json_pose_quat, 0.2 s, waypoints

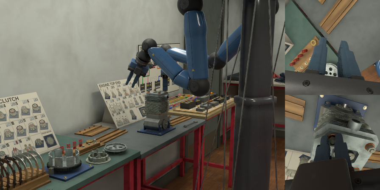R 543 98 1032, 0 0 -100, -87 49 0, 12. L 364 390 1101, 44 27 -85, -28 -86 -42, 22. Base. Camera -1344 1064 1349, 90 -39 -17, -40 -92 0
{"right": {"position": [0.543, 0.098, 1.032], "rotation": [0.000, -0.504, 0.864, -0.001], "gripper": 0.012}, "left": {"position": [0.364, 0.390, 1.101], "rotation": [0.183, -0.945, 0.185, -0.199], "gripper": 0.022}, "base": [0.000, 0.000, 0.000]}

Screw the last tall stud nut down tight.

{"right": {"position": [0.544, 0.099, 1.034], "rotation": [0.001, -0.504, 0.864, -0.002], "gripper": 0.028}}
